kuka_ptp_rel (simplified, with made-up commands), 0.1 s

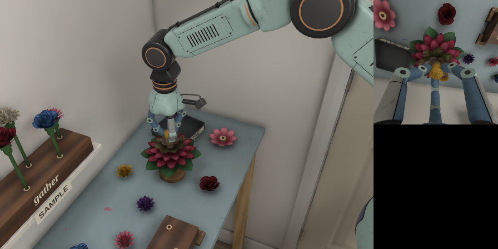R joints -28 41 73 -4 59 -65, 531 283 162, 1 0 -100, -8 100 0, 22, tips 0 -18 146, 17 10 146, -17 8 146. Torso joints 286. Base. Camera -55 692 790, 60 -48 -65, -65 -76 -3

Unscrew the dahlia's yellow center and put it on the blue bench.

PTP_REL {A1 0.06, A2 0.09, A3 -0.21, A4 0.20, A5 0.17, A6 -12.08}
GRIP(6.9)
